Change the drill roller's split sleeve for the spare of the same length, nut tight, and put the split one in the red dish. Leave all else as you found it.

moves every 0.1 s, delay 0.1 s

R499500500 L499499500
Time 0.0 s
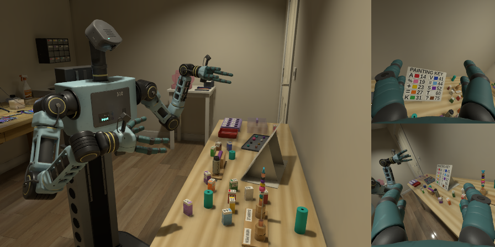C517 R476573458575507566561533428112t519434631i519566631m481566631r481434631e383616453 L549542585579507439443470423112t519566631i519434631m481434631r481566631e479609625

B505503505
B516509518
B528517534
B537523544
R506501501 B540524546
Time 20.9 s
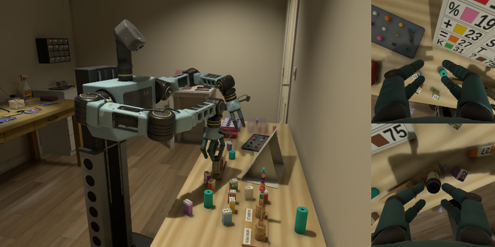C517 R533621528500600500424500435032t518476631i519524631m481524631r481476631e481569471 L570603583534594497491500400033t519525631i519475631m481475631r481525631e510552649

R510499502500572500500
R510500499500571500500
R509500497500571500500
R509499494500571500500
R507499492500571500500
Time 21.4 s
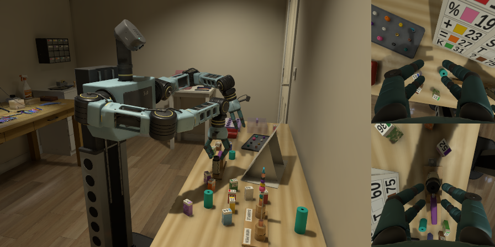C517 R537621529500600500408499538032t518476631i519524631m481524631r481476631e482570475 L570603583534594497491500400033t519525631i519475631m481475631r481525631e510552649

R505499491500571500500
R503500490500571500500
R501500489500570500500e498508497
R499500490500561500500e498509497
R498499491500549500500
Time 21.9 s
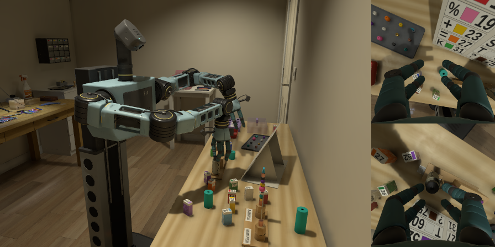C517 R540621525500600500501500600032t518476631i519524631m481524631r481476631e482572474 L570603583534594497491500400033t519525631i519475631m481475631r481525631e510552649

R498499494500530500500
hold
R498499499500504500500
R498500500
hold
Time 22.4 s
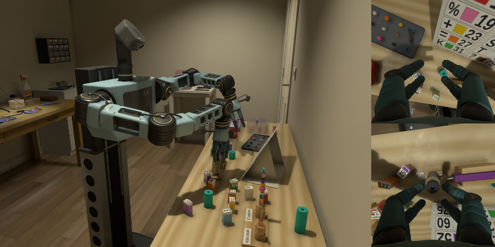C517 R540621523500600500535500594032t518476631i519524631m481524631r481476631e481573473 L570603583534594497491500400033t519525631i519475631m481475631r481525631e510552649

Rt500506500i500494500m500494500r500506500
Rt500512500i500488500m500488500r500512500
R499499500500498500500t500512500i500488500m500488500r500512500
R499499501500493500500t500504498i500493497m500493497r500507497
R499499502500485499500t500510494i500481491m500485492r500515492
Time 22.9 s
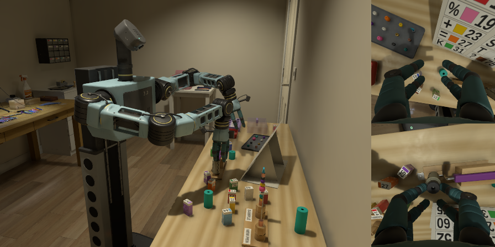C517 R540621523500600500533500595020t518483632i519519632m481513631r481487631e481573474 L570603583534594497491500400033t519525631i519475631m481475631r481525631e510552649

R499500504500473499500t500518490i500471483m500477486r500523486
R499499506500460499500t500519491i500471484
R498499508499448500500t500521491i500469484m500482490r500518490
R496499509499439500500
R494499509500434500500
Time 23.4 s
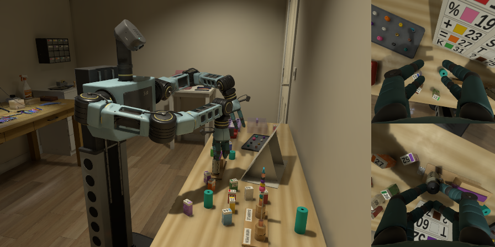C517 R540621526500600500471500596017t519483630i519517631m481505626r481495626e482571475 L570603583534594497491500400033t519525631i519475631m481475631r481525631e510552649

R493499509500432500500
R491499507500432500500
R490499505500432500500
R488499503500432500500
R488499501500432500500
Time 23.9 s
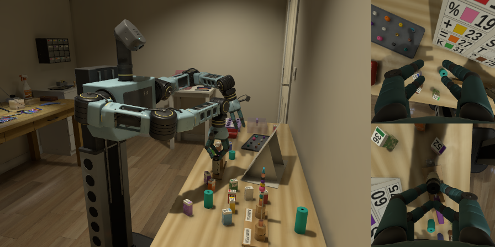C517 R537621529500600500403500523017t519484630i519517631m481505627r481495627e482569475 L570603583534594497491500400033t519525631i519475631m481475631r481525631e510552649

R488499499500432500500
R488499497500432500500
R489499494500432500500
R490499492500432500500e497500489
R492499491500432500500
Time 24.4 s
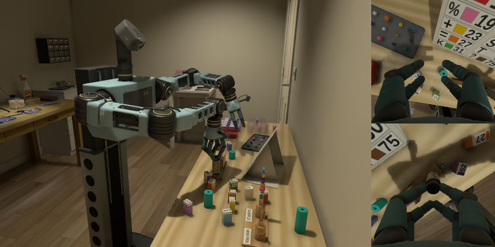C517 R532621528500600500431500428017t519484630i519517631m481505627r481495627e481568470 L570603583534594497491500400033t519525631i519475631m481475631r481525631e510552649

R493499490500432500500
R496499489500432500500
R498499488500432500500
R500499489500432500500
R502499490500432500500
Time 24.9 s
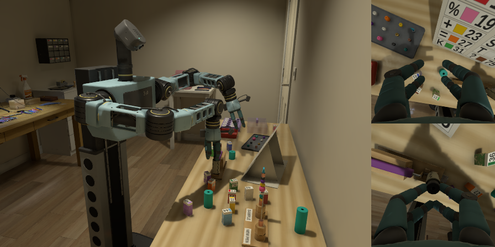C517 R531621523500600500528500404017t519484630i519517631m481505627r481495627e480566466 L570603583534594497491500400033t519525631i519475631m481475631r481525631e510552649

R505499490500432500500
R506499492500432500500t500519492i500468483
R507499494500432500500
R508499496500432499500
R509499498500431499500
